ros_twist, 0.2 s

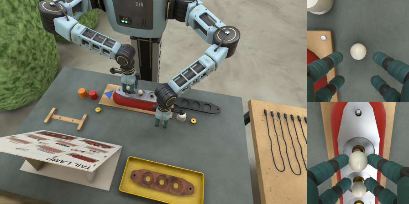R 389 49 932, 0 0 -100, -100 -1 0, 22, tips 18 -19 131, 19 20 131, -19 17 130, -19 -17 130. L 505 240 881, 0 0 -100, 100 1 0, 38, tips 19 27 131, 19 -27 131, -19 -27 131, -19 27 131. Base. Camera 834 261 1570, -52 -11 -85, -23 97 1

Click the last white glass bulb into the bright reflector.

right_twist: {linear: {x: -0.007, y: 0.003, z: -0.011}, angular: {x: 0.00, y: 0.00, z: 0.00}}
right_gripper: {position: 0.004}
right_thumb: {thumb_x: 0.000, thumb_y: 0.079, thumb_z: -0.039}
right_index: {index_x: 0.000, index_y: -0.114, index_z: -0.069}
right_middle: {middle_x: 0.000, middle_y: -0.115, middle_z: -0.066}
right_ring: {ring_x: 0.000, ring_y: 0.115, ring_z: -0.066}
left_twist: {linear: {x: 0.000, y: -0.002, z: -0.018}, angular: {x: 0.00, y: 0.00, z: 0.00}}
left_gripper: {position: 0.038}
left_thumb: {thumb_x: 0.000, thumb_y: 0.000, thumb_z: 0.000}
left_index: {index_x: 0.000, index_y: 0.000, index_z: 0.000}
left_middle: {middle_x: 0.000, middle_y: 0.000, middle_z: 0.000}
left_ring: {ring_x: 0.000, ring_y: 0.000, ring_z: 0.000}
cmd_vel: {linear: {x: 0.000, y: 0.000}, angular: {z: 0.00}}
